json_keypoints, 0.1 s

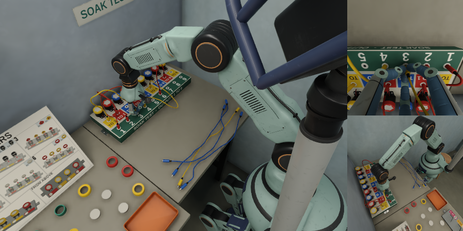R 555 99 60, 2 0 -100, 50 87 1, 3, tips 0 -5 145, 11 6 146, -9 5 146. Base. Camera -1 489 781, 43 -49 -76, -77 -64 -3
{"arm": {"points": [553.1, 99.9, 180.0, 549.5, 89.6, 60.0, 560.9, 109.3, 60.1], "thumb": [0.0, -5.5, 145.0], "index": [11.2, 5.7, 146.0], "middle": [-9.1, 4.6, 145.9]}, "base": [0.0, 0.0, 0.000]}

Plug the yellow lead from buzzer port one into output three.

{"arm": {"points": [553.7, 100.1, 168.5, 545.8, 83.6, 48.5, 564.0, 115.1, 48.5], "thumb": [0.0, 12.0, 133.9], "index": [-15.9, -8.3, 126.3], "middle": [16.9, -9.4, 126.9]}, "base": [0.1, 0.0, 0.000]}
